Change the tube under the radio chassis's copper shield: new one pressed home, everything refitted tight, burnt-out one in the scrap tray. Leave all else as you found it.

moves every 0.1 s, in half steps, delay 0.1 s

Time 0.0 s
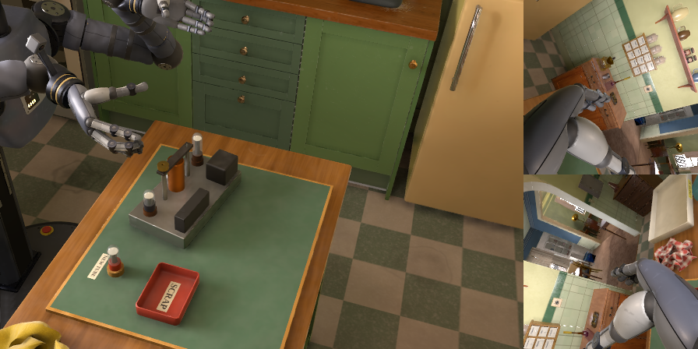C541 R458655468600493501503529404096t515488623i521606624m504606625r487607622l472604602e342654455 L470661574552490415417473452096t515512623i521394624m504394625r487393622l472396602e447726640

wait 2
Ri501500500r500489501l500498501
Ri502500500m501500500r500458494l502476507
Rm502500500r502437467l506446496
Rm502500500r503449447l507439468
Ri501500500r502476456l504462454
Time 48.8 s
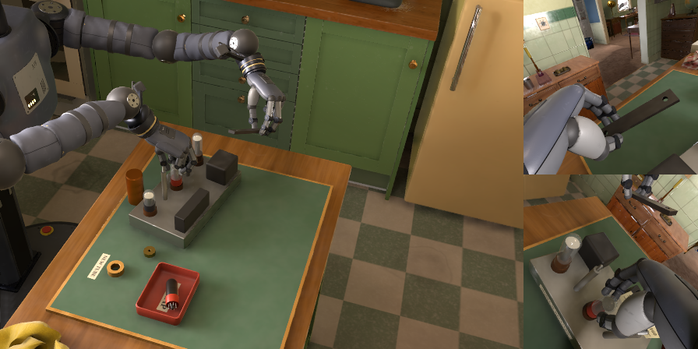C541 R466736526501600502600499503024t515526625i524565626m505565625r490543556l478542551e395680458 L516717543490586449424526560015t515468624i524438626m506437625r490457555l478458551e450716632

Rt500483500i500519500m501519500r500498506l500499504
Rr500499504l501499503
Rl501499506
Rr500500502
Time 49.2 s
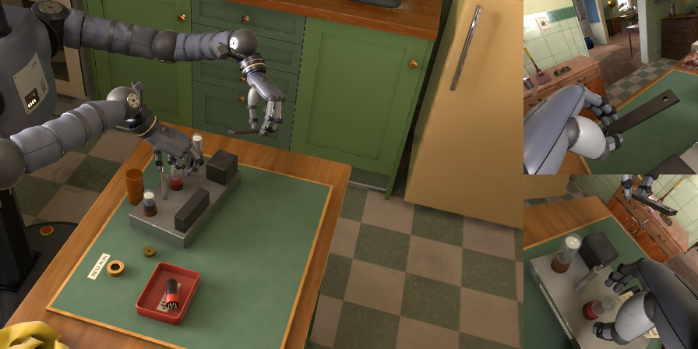C541 R466736526501600502600499503055t515512625i524582626m506582626r490540560l478540554e395680458 L516717543490586449424526560015t515468624i524438626m506437625r490457555l478458551e450716632

Rr500500502
R500492500r500500502e498490502
R500480500r500500502
R500460500498502500500r500500502
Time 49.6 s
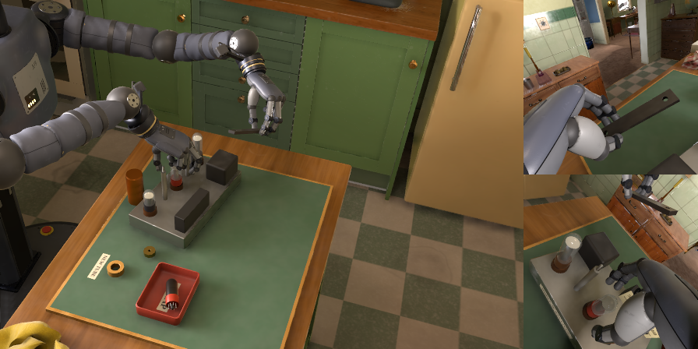C541 R466736526501600502600499503063t515507625i524586626m506586625r490540563l479539559e395680458 L516717543490586450424526560015t515468624i524438626m506437625r490457555l478458551e450716632

R500444502494506501500r500500502
R491442502487510503500
R475458503480516506500
R457476499476520505500
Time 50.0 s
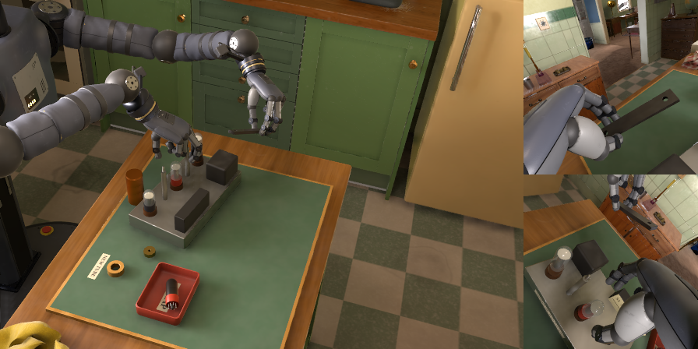C541 R466727526501600499600499500063t515507625i524586626m506586625r490540565l479539559e395674460 L516717543490586450424526560015t515468624i524438626m506437625r490457555l478458551e450716632

R444490496474522507500
R438498495474522507500e505456534
R437500497474522507500
R441506498474522507500
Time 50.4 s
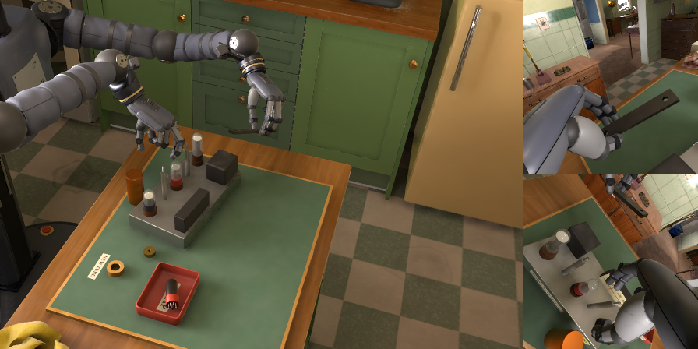C541 R454723525494598480598503483063t515507625i524586626m506586625r490540566l479539559e396665467 L516717543490586450424526560015t515468624i524438626m506437625r490457555l478458551e450715632

R451516500474522507500
R463528501472522506500
R475540501472522508500e540484565
R485542501476520507500e533480568
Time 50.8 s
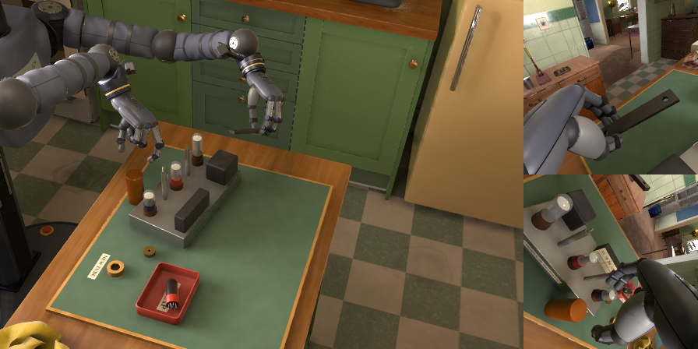C541 R443725524485592463594502466063t515507625i524586626m506586625r490540566l479539559e401659476 L516717543490586450424526560015t515468624i524438626m506437625r490457555l478458551e450715632

R493536503483516505500e527484559
R498526502489510502500e521496537
Re511502517
hold
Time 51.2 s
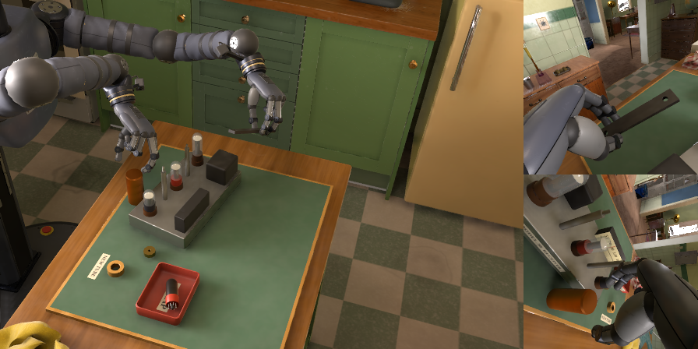C541 R441732524477586453590500456063t515507625i524586626m506586625r490540566l479539559e407656488 L516717543490586449424526560015t515468624i524438626m506437625r490457555l478458551e450715632

hold
hold
R500512502t500505500i499496500m500495500
R500526500
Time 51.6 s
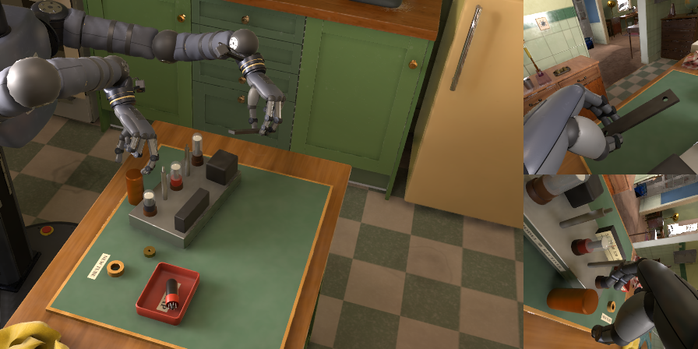C541 R441733524477585453589499455063t515507625i524586626m506586625r490540566l479539559e407656489 L516717543490586449424526560015t515468624i524438626m506437625r490457555l478458551e450715632

R500536500500500502500i500496500m500495500
R500540500t500504500i500496500m500495500
R502536502t500504500i500496500m500495500
R500530502t500504500i500495500m500495500
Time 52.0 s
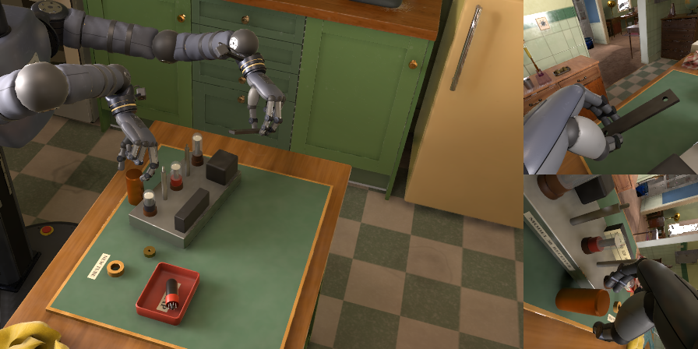C541 R441740524476585453589500455053t515512625i524581626m506580626r490540566l479539559e410660490 L516717543490586450424526560015t515468624i524438626m506437625r490457555l478458551e450715632

R500516500t500504500i500495500m500495500
Rt500504500i500494500m500495500
Rt500504500i500494500m500495500
Rt500504500i500494500m500495500
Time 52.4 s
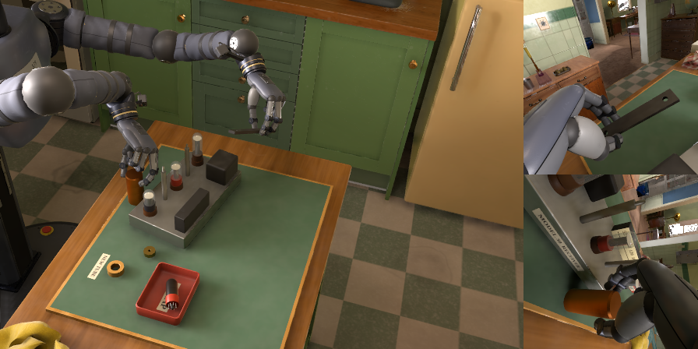C541 R441744524476585453589500455043t515517625i524576626m506574626r490540566l479539559e412662491 L516717543490586449424526560015t515468624i524438626m506437625r490457555l478458551e450715632

Rt500505500i500494500m500494500
Rt500501499i500498499m500499499
Rt500508499i500496499m500497499r500500499l500501499
R500486500t501515497i499494498m500495498r500500497l500500498
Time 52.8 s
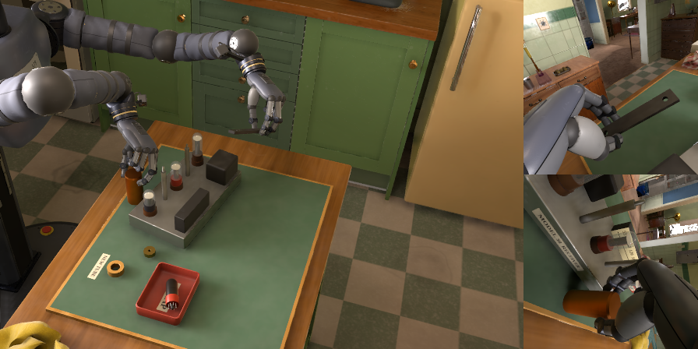C541 R441744524476585453589500455037t515518625i524570626m506570626r490540566l479539559e412662490 L516717543490586449424526560015t515468624i524438626m506437625r490457555l478458551e450715632

R500468500t501518497i499492499m500493498l501500497 Lt502484495i498512495m500506498
R500444502i499492498r500500497l501500497
R500422500i499490498m500492498r500500497
R506408501t501511498i499492498m500494498l501500498e453444500
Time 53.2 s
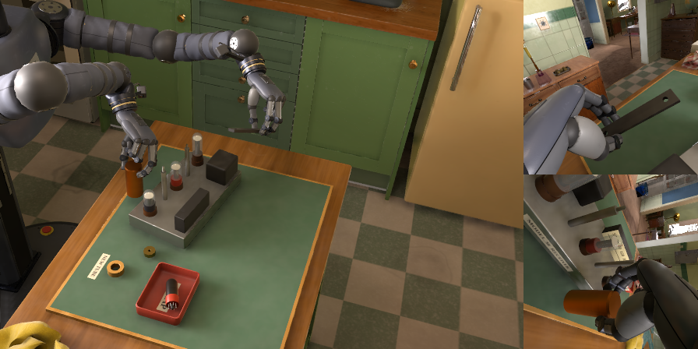C541 R441736524476585453589500455034t515520624i524570626m506570625r490540562l479539556e409659489 L516717543489586449424526560015t514468624i524439625m506437625r490457555l478458551e450715632

R516404501t501513497m500493498r500500497l500500498e449436512
R538410506t501515497i499491498l500500498e468456516
R560424508t501517496m500492497r500501497l500500498e492480519
R578440510l500501498
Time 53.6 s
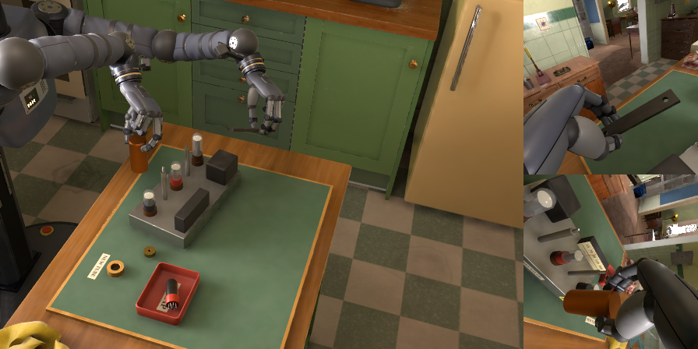C541 R445718524476585453589500455035t515520624i524570625m506569625r490540559l479539554e400648491 L516717543490586449424526560015t514468624i524439625m506437625r490457555l478458551e450715632

R586456510r500501498
R574474507t501517497l500501499
R556488506
R532506503r499501499l500501499
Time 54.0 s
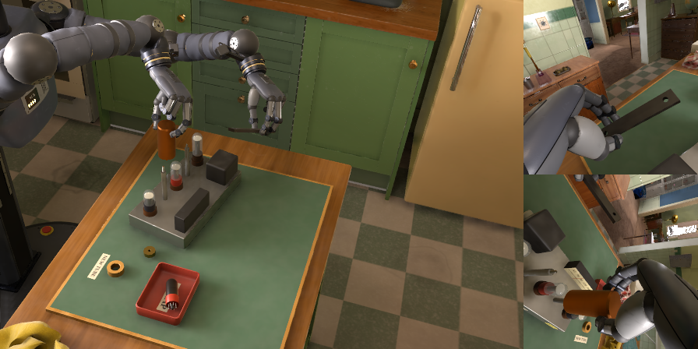C541 R464708527475585453589501455034t515520624i524570625m506569625r490541557l479540552e404649497 L516717543490586449424526560015t514468624i524439625m506437625r490457555l478458551e450716632

R512520500
R502516500 Li498510497
hold
hold
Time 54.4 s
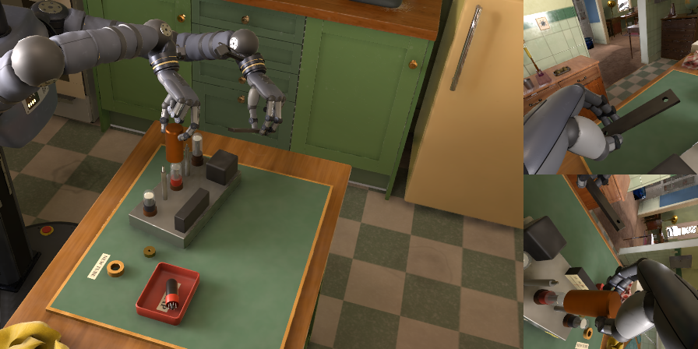C541 R467710527476585453589500455034t515520624i524570625m506569625r490542556l478541551e407651499 L516717543490586450424526560015t514468624i523438625m506437625r490457555l478458551e450716632

hold
R500508498502500498500
R501516496505500497500
R499526496505500497500
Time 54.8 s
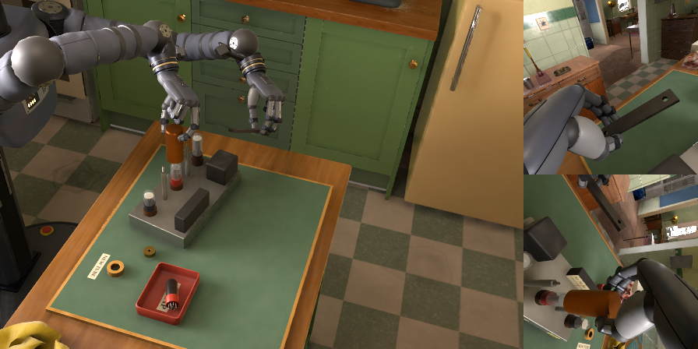C541 R467711527477586454589500455034t515520624i524570625m506569625r490542556l478541551e407651498 L516717543490586449424526560015t514468624i523438626m506437625r490457555l478458551e450716632

R500534498
R500546500
R500556502
R500558502
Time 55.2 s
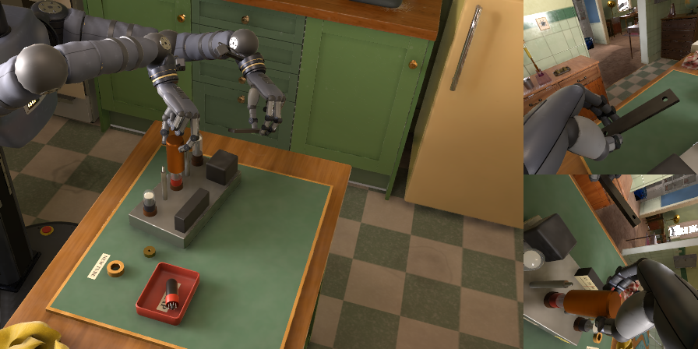C541 R467720526478586455589500455034t515520624i524570625m506569625r490542556l478541551e409654497 L516717543490586449424526560015t514468624i523438626m506437625r490457555l478458551e450716632

R500552500
R498540500
R498530500e507508506
R500522500
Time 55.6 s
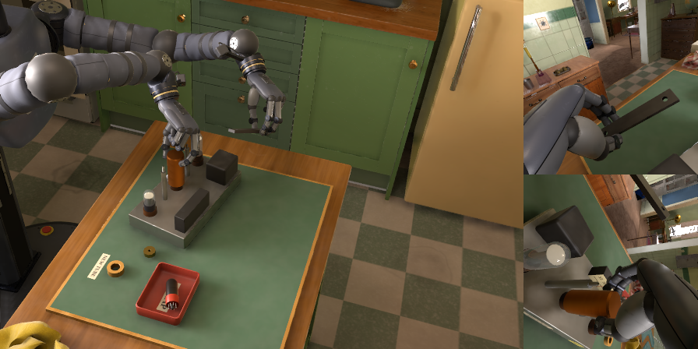C541 R467730526478586455589500455034t515520624i524570625m506569625r490542556l478541551e412658497 L516717543490586450424526560015t514468624i523438626m506437625r490457555l478458551e450716632

R500518500
hold
R500504500
hold
